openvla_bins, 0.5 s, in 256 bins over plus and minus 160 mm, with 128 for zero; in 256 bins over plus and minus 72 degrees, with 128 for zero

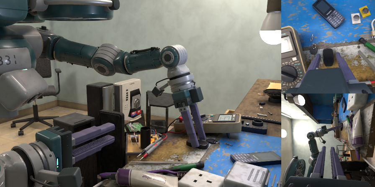R -63 77 499, 60 -17 78, -4 97 25, 14. L 153 121 695, 29 96 4, -51 19 -84, 47. Camera 290, 0 -98 -22

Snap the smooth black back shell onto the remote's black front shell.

128 128 128 128 128 128 44 128 117 126 128 128 128 140
